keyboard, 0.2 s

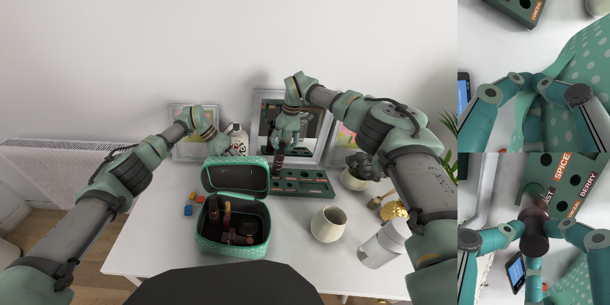R 215 450 561, 0 100 0, -24 0 -97, 23, tips 0 -19 146, 17 10 146, -18 11 146. L 34 482 481, 62 76 -17, 61 -61 -51, 0, tips 0 5 148, 5 -4 148, -9 -7 149. Base. Camera 1390, 0 66 75, 100 0 0

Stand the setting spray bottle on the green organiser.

R> f5 x15 L> z44
